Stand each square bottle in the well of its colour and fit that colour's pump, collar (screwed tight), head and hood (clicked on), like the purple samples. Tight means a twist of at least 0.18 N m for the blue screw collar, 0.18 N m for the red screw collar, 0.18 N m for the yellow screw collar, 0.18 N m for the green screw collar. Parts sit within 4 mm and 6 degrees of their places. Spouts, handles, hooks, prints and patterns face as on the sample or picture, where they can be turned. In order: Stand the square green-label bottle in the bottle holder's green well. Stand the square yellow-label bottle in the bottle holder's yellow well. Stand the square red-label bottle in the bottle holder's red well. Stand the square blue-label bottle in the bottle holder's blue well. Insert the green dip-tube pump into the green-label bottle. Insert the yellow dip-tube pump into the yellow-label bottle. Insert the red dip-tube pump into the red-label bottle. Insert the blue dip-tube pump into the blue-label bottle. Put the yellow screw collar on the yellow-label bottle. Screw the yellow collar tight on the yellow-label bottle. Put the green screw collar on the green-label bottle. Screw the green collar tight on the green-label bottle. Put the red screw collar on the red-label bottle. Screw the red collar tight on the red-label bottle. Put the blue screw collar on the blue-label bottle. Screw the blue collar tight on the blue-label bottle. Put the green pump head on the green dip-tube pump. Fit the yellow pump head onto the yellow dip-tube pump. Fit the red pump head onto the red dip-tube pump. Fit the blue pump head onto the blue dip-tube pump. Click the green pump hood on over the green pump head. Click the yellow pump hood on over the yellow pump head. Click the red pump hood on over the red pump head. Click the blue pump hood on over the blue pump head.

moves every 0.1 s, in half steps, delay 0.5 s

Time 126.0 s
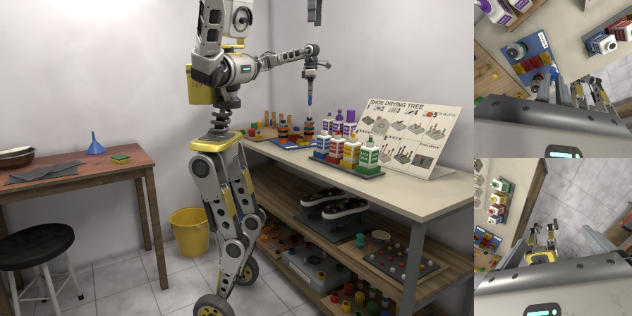C517 R559474486500600500463500407110e491442479 L595542638500600500469500405012e548502690

L514508395e564484427
L510512415e545482442
L507514443e527486464
L506514471
L502514492
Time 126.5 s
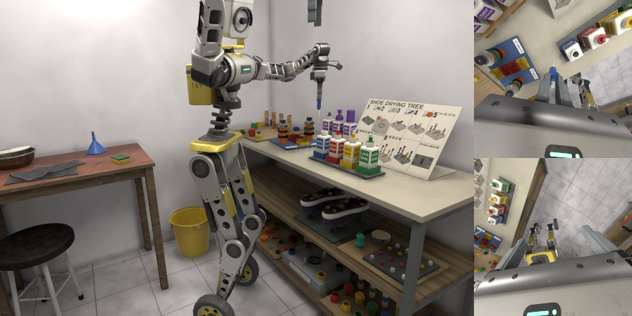C517 R559474486500600500463500407110e491442479 L599542609500600501470501405012e573513671

hold
L499504502
hold
hold
hold
